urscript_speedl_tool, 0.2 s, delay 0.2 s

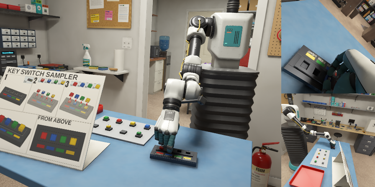R 116 362 684, 0 100 -1, -28 -1 -96, 3, tips 18 33 106, 18 58 107, 7 45 63, -10 43 57, -22 42 51. Base. Camera 1234, 1 23 97, 100 -4 0

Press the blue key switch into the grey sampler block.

speedl(in_tool([0.000, 0.005, -0.026, 0.00, 0.00, 0.00]), a=5)
rq_move(255)
set_thumb([-0.005, -0.055, 0.028])
set_index([-0.011, 0.055, 0.030])
set_middle([0.000, 0.000, 0.000])
set_ring([0.000, 0.000, 0.000])
set_little([0.000, 0.000, 0.000])
set_base([0.000, 0.000, 0.00])
